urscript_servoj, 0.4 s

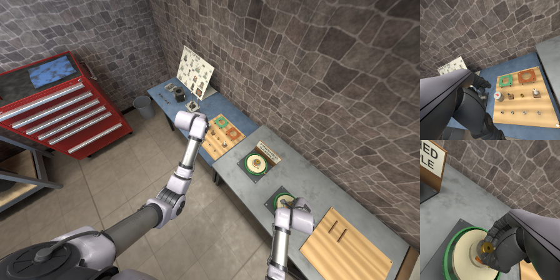R joints -8 6 98 -18 -62 44, 424 -362 78, -1 1 -100, 80 -60 -2, 18, tips 14 31 124, 22 64 125, 5 64 124, -12 42 56, -28 40 51. L joints 25 -7 92 -7 -79 0, 605 223 242, 0 0 -100, -100 0 0, 96, tips 15 12 123, 26 -105 124, 5 -106 125, -16 -106 122, -40 -102 103. Torso joints 790. Base. Camera 221 23 897, 45 17 -88, 36 -93 0
servoj([-0.1338, 0.0992, 1.7026, -0.3209, -1.0825, 0.7677]) # right
rq_move(207) # right
set_thumb([0.014, 0.031, 0.124]) # right
set_index([0.022, 0.064, 0.125]) # right
set_middle([0.005, 0.064, 0.124]) # right
set_ring([-0.012, 0.042, 0.056]) # right
set_little([-0.028, 0.040, 0.051]) # right
servoj([0.4338, -0.1307, 1.5982, -0.1301, -1.3856, -0.0035]) # left
rq_move(0) # left
set_thumb([0.015, 0.012, 0.123]) # left
set_index([0.026, -0.105, 0.124]) # left
set_middle([0.005, -0.106, 0.125]) # left
set_ring([-0.016, -0.106, 0.122]) # left
set_little([-0.040, -0.102, 0.103]) # left
set_torso([0.790])
set_base([0.000, 0.000, 0.0000])

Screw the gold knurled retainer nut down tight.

servoj([0.1201, -0.0348, 1.3872, -0.6755, -1.5734, 1.6663]) # right
rq_move(246) # right
set_thumb([0.018, 0.047, 0.119]) # right
set_index([0.021, 0.057, 0.123]) # right
set_middle([0.005, 0.057, 0.121]) # right
set_ring([-0.012, 0.043, 0.056]) # right
set_little([-0.027, 0.040, 0.051]) # right
